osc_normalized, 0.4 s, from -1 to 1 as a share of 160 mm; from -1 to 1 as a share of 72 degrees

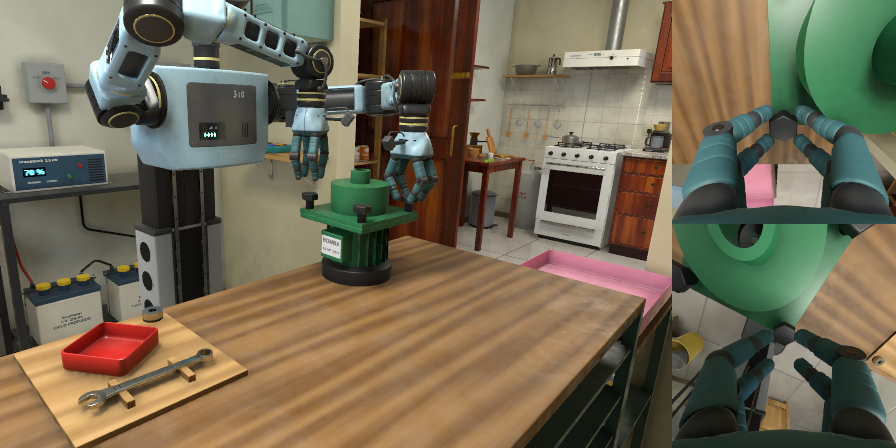R 384 19 1103, 0 -1 -100, 44 -90 1, 22, tips 19 -19 131, 19 19 131, -19 19 131, -19 -19 131. L 545 157 1061, 0 0 -100, -100 8 -1, 21, tips 19 19 131, 19 -19 131, -19 -19 131, -19 19 131. Base. Camera 1072 -701 1253, -63 74 -25, 76 65 3

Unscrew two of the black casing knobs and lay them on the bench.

[0.008, 0.005, -0.161, 0.007, 0.001, 0.007, 0.60, 0.000, 0.000, 0.000, 0.000, 0.000, 0.000, 0.000, 0.000, 0.000, 0.000, 0.000, 0.000, 0.000, 0.000, 0.000, 0.000, 0.000, 0.000, 0.61, 0.000, 0.000, 0.000, 0.000, 0.000, 0.000, 0.000, 0.000, 0.000, 0.000, 0.000, 0.000, 0.000, 0.000, 0.000]
